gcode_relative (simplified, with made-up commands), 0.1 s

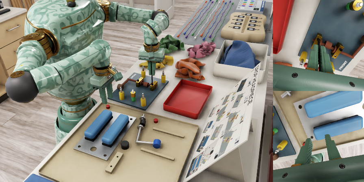R 382 -215 131, 1 0 -100, -6 -100 -1, 30. L 460 60 114, -1 1 -100, -99 -15 1, 4. Base. Camera 881 -895 737, -39 72 -57, 90 44 -6

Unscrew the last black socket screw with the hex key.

T2 G91 G1 X0.0 Y-0.1 Z2.2 A0.0 B0.1 C-1.8 S0.1
